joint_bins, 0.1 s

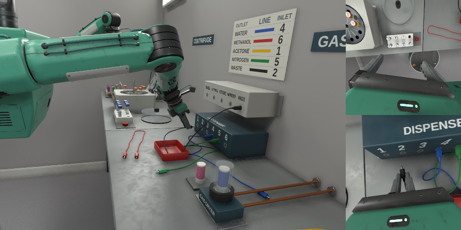R joints 102 3 -115 82 -107 60 -96, 691 83 62, 50 4 -86, 8 -100 0, 14. L joints 127 80 -92 123 112 -109 33, 402 397 309, 10 -2 -99, -25 -97 0, 110. Torso joints 585. Base. Camera 316 -828 360, 31 92 -25, 95 -30 6

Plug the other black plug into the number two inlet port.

127 127 128 123 129 128 128 0 128 128 128 128 128 128 128 255 128 128 128 128
